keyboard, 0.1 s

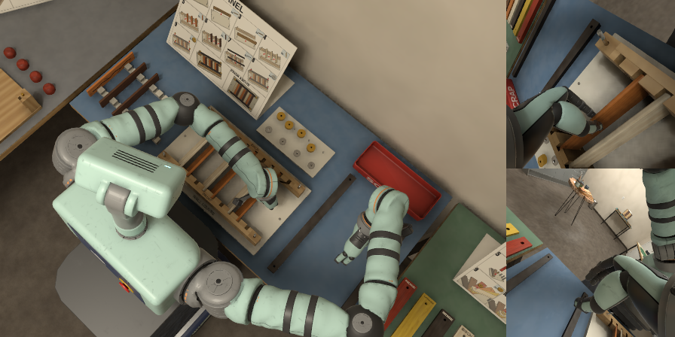R 310 1257 201, 0 100 0, -67 0 -75, 35, tips 13 15 104, 18 63 105, 3 63 106. L 90 1431 393, -33 85 42, -72 -51 46, 0, tips 13 -29 105, 13 -47 106, 5 -37 55. Base. Camera 2305, 5 95 32, 100 -5 0

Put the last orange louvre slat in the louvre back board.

L> z3 thumb 0 1 0 index -1 -2 0
